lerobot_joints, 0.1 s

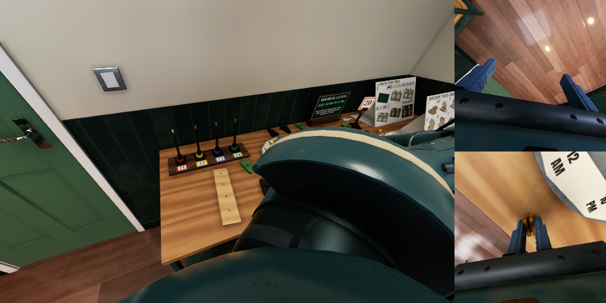R joints 84 130 -125 79 -75 51 -89, -23 -687 28, 1 0 -100, 52 -85 1, 15. L joints -30 79 55 122 94 -115 32, 291 438 285, 0 0 -100, -12 99 0, 110. Torso joints 433. Base. Head -53 40. Camera 80 -68 571, 46 -61 -64, -80 -60 0
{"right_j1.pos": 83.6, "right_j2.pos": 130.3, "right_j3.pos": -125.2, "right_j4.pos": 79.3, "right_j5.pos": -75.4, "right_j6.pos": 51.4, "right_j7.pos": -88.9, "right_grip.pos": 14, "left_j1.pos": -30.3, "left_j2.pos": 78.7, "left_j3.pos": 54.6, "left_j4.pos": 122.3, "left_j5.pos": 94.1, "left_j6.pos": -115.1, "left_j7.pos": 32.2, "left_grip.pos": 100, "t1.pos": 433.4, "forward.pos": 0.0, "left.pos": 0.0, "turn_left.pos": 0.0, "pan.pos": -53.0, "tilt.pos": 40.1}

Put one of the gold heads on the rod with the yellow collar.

{"right_j1.pos": 80.0, "right_j2.pos": 132.3, "right_j3.pos": -120.3, "right_j4.pos": 82.3, "right_j5.pos": -75.4, "right_j6.pos": 53.7, "right_j7.pos": -88.0, "right_grip.pos": 0, "left_j1.pos": -30.3, "left_j2.pos": 78.5, "left_j3.pos": 54.5, "left_j4.pos": 122.3, "left_j5.pos": 93.9, "left_j6.pos": -115.1, "left_j7.pos": 31.9, "left_grip.pos": 100, "t1.pos": 434.2, "forward.pos": 0.0, "left.pos": 0.0, "turn_left.pos": 0.0, "pan.pos": -52.9, "tilt.pos": 40.1}
